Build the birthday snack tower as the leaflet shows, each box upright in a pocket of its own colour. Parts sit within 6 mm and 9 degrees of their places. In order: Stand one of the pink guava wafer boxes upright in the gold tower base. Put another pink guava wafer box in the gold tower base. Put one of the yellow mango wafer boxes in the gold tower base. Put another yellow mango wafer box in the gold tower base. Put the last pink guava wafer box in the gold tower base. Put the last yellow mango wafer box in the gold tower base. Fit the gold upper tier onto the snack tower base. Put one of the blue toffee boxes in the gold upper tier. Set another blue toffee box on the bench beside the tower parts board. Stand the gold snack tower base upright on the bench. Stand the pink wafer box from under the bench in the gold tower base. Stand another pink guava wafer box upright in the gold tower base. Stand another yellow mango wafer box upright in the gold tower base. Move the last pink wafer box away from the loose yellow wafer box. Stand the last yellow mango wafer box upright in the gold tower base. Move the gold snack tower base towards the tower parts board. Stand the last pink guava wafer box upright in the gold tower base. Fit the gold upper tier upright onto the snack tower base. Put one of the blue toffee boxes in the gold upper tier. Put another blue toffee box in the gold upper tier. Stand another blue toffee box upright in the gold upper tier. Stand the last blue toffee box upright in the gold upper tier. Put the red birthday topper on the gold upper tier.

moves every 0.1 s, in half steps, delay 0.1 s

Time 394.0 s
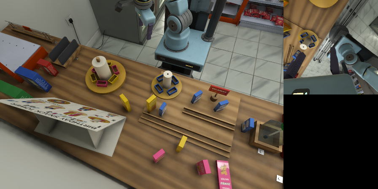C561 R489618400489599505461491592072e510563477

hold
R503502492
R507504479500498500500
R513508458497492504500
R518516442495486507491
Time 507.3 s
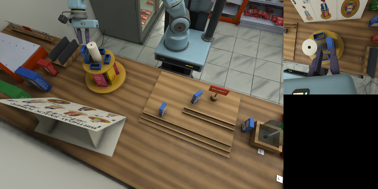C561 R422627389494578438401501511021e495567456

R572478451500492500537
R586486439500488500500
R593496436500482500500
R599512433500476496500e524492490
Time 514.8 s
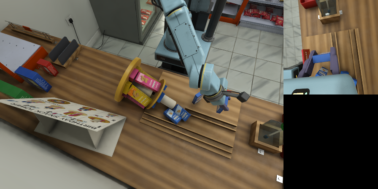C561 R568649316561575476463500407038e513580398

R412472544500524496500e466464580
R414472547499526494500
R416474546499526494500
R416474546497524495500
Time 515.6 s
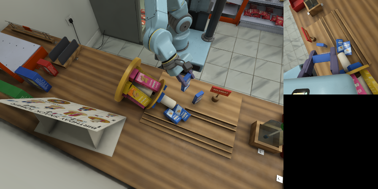C561 R530637337554569451432502427038e506565433

R414478552496526493500
R415478553495526494500
R417480553495526494500
R415480553495526494500
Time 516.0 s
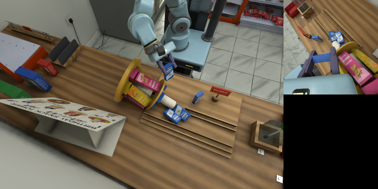C561 R511632349546564439419503442038e510561447

R417482553493526495500e527490536
R414482552493526495500
R413482554493526495500
R417484553493524495500
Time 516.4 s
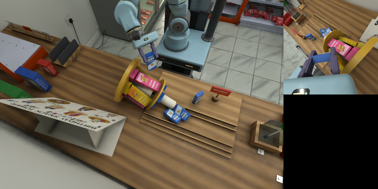C561 R492628361536559427409504459038e516559455

R414486552493524495500
R410486552491526496500
R410488552492528497500e492502524
R410488549490526498500
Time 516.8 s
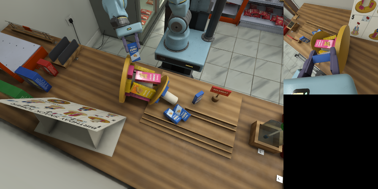C561 R473625372523553418403506477038e518558458

R407488551490526498500
R404490550490526498500
R409492545491524500500
R405494543491522500500e457516535
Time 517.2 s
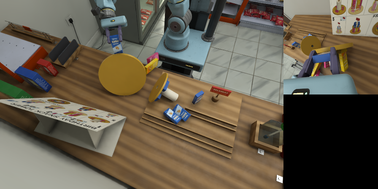C561 R453622383508547412400507495038e513560464

R405498543493518499500e447522537
R410504540495514498500e445526534
R426510530497508499500
R450518520
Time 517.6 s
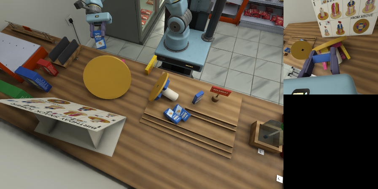C561 R434623392498543410401508507038e502564471

R472522512
R490518503
R498512501
hold
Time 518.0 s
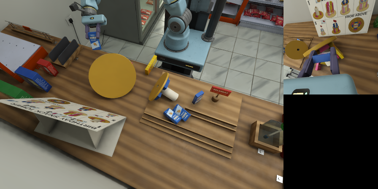C561 R429627394497543410401508507038e495568474

R500502500
hold
hold
hold
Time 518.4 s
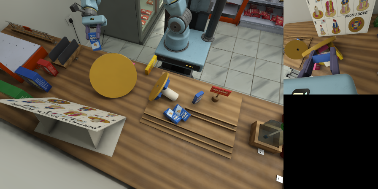C561 R429627394497543410401508507038e495568474

hold
hold
R500486500
R500472500
R501462497
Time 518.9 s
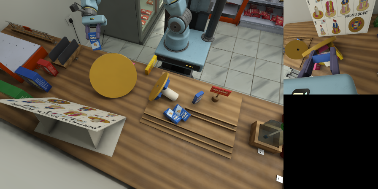C561 R428626394497543410401508507038e495568474

R503456492
R513460473503498501500
R523470453
R536484429507496501500
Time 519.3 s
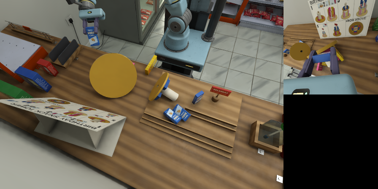C561 R430617392497544410401508507038e500565470

R543494416513494503500e507492465
R548506412515492504500
R549516415514492502500
R549522415514490502500
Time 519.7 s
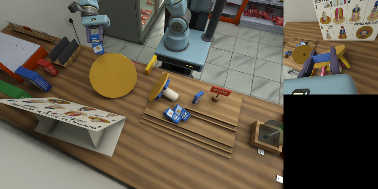C561 R439616374501551414400506503038e502564463

R552528416515490504500
R551534419515492504500
R553536418515492504500
R552538421515492504500
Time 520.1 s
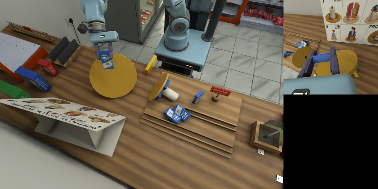C561 R450622356505560420400504496038e500564453

R553540422513492505500
R554542424513492505500
R554544424515492504500
R552544425514492502500
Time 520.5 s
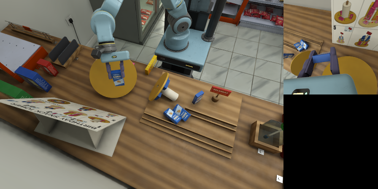C561 R461631339508569428400502490038e498567440

R554544424513494503500e495522431
R554544424508496503500
R554542424504500503500
R555544421
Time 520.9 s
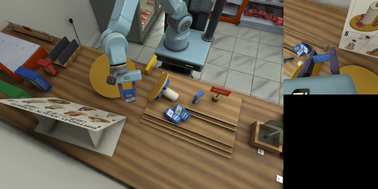C561 R473641322510575435401501486038e498571425

R553544422
R552544425500502500500
R553546422
R552548425
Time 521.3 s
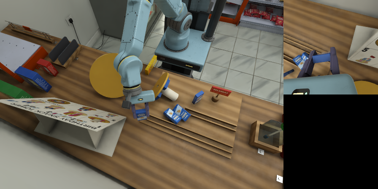C561 R484651306509576436401500487038e501577410

R548550429500502500500
R539550443
R530550456
R512542479
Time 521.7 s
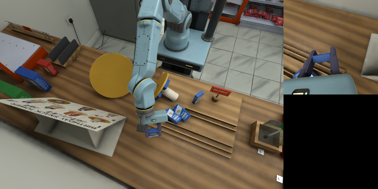C561 R495662290508577436401500488038e506586395

R505534493
R500522500
R498512501
R498504501
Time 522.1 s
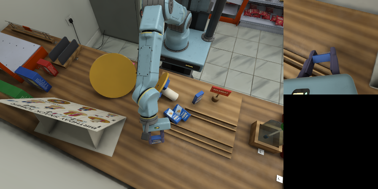C561 R497669287508576436401500488038e505590390

hold
hold
hold
R500506500
R500514500
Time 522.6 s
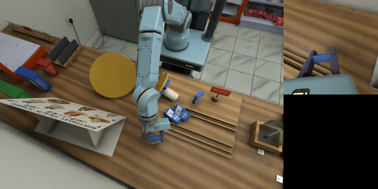C561 R497670287508576436401500488038e505590390

R500518500
R500516500
R500512500
R502508499
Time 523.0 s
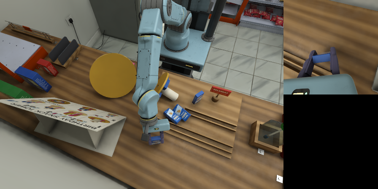C561 R497673287508576436401500488038e504592389

hold
hold
R500500500
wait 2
R500500500500500500512
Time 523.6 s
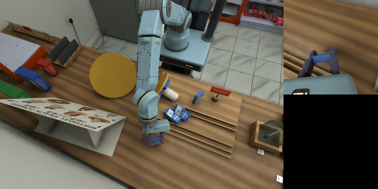C561 R497674287508576436401500488038e504592389

hold
hold
hold
hold
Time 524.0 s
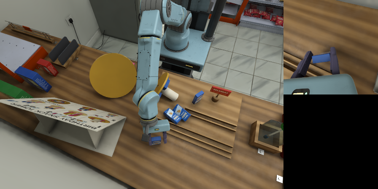C561 R497674287508576436401500488050e504592389

hold
R496490506
R495476513e494486519
R495454525
R492440533500500500490
R496438533
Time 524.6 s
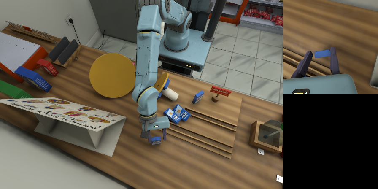C561 R496669290508576436401500488050e503589393

R496448529
R498466519
R498482510
R499496503
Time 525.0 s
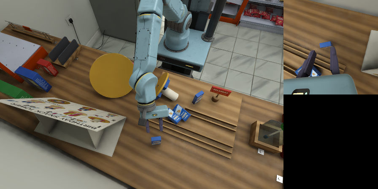C561 R495658296508576436401500488040e505581401

hold
hold
R500496500
R500484500e498484501
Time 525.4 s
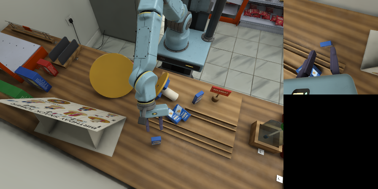C561 R495657297508576436401500488040e506581401

R500468500e497468499
R500456500e500456500
R500448500e504454503
R500448500e504456503
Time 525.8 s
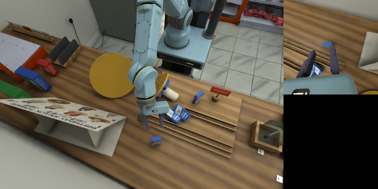C561 R495649297508576436401500488040e505575401

R500456500e500460500
R499464498e499460498
R500462500e499460498
R500458500e500458500
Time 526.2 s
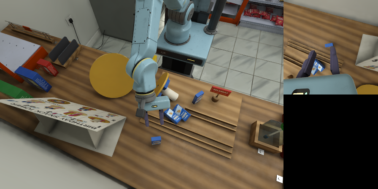C561 R495640297508576436401500488040e506566402

R500460500e500458500
R500470500e496462497
R500484500e496476497
hold
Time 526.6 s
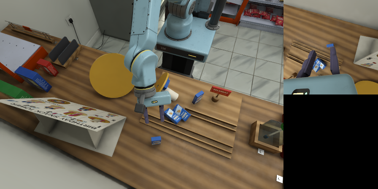C561 R495632297508576436401500488040e506557401

hold
hold
hold
hold
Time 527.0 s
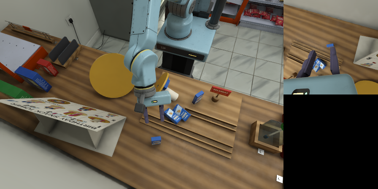C561 R495632297508576436401500488040e505556401

B500506500
B500519500
B500534500
B501545500
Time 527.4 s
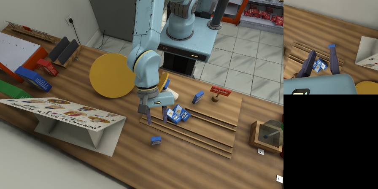C561 R499632295508576436401500488040e508556400

B501549500
B500547500
B500539500
B500524500
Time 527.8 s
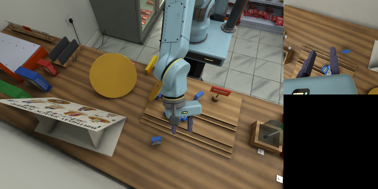C561 R519632286508576436401500488040e527556392

hold
hold
hold
hold
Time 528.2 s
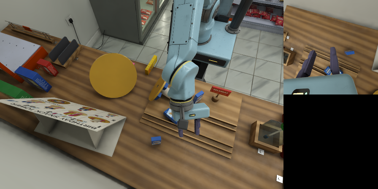C561 R522632285508576436401500488040e533556389

hold
hold
R494496510
R484492521501498502500
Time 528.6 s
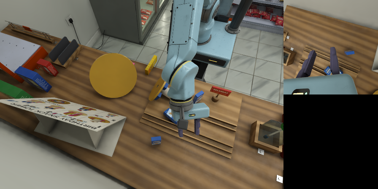C561 R522632285508576436401500488040e532556389

R469484542504494503500
R460482555506488504504
R454480565508482507500
R453482568510476511500
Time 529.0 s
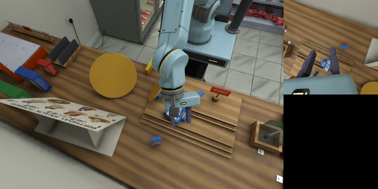C561 R515629295510578439402498481043e529553396

R455484567512472514500
R456486569512470514500
R459488565510470515500
R458490563508470516500
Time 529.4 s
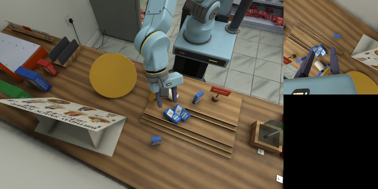C561 R505625310514584447408490461044e525550406

R457490566508468516500e482492540
R458492563508470516500e484494539
R455492562506470517500e487494538
R457494562504470518500e490492538
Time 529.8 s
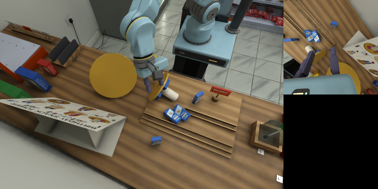C561 R496623324514588455422482440044e522548415

R457496562503470519500
R458498559500470518500
R458500559499470516500
R457500557499470516500
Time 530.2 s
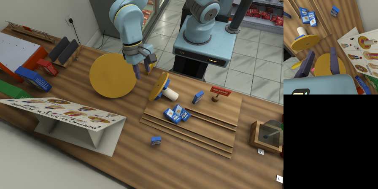C561 R486622337512590458441473424044e520546423

R457500557497470517500
R457502557495470518500
R455504558495470518500
R456504555495470516500
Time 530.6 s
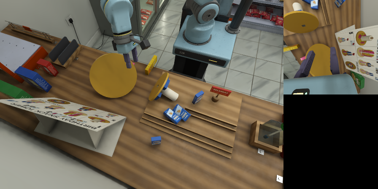C561 R477622350510590459463465414044e517546431

R457506553492470515500e474510546
R457508553492468515500e471514550
R455510554491468513500
R457510548490470512500
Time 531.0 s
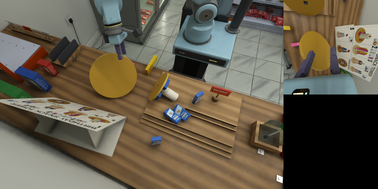C561 R468624362510589456489457411044e512547441

R455512549488470512500
R453514550488470512500
R448518553489474510500
R447520551492478506500
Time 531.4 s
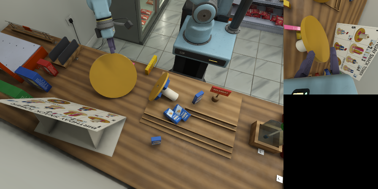C561 R458627373513586450513449415044e505553452

R454520543496486504500
R468516529497494504500
R482510518
R489506510e491510509
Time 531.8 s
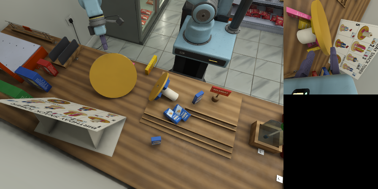C561 R449631381515585449523447419044e499559458

hold
R498500501
R500498500
hold
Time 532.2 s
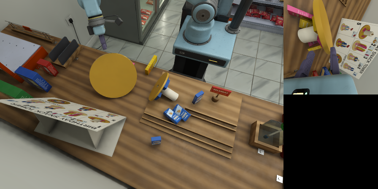C561 R448631382515585449522447418044e498560460

hold
hold
R500508496
R501518488
R502528486
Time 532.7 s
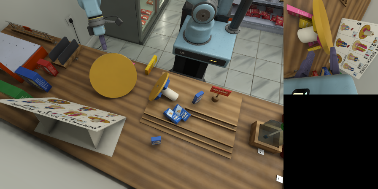C561 R448632381515585449522447418044e497560460

R502534486
R503536487
R503534487
R503526492
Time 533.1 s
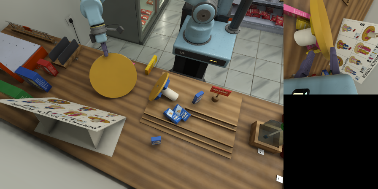C561 R448639378515585449522447418044e494563458

R502518495
R501512497
R499508498
R500504500
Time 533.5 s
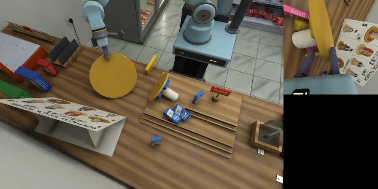C561 R449643377515585449522447418044e493565457

hold
hold
R500498500500500500460
R500500500500500500460
R500500500500500500460
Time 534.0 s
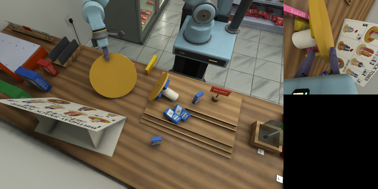C561 R449643377515585449522447418044e492565457

R500500500502500499463
hold
hold
R500500500500500500500
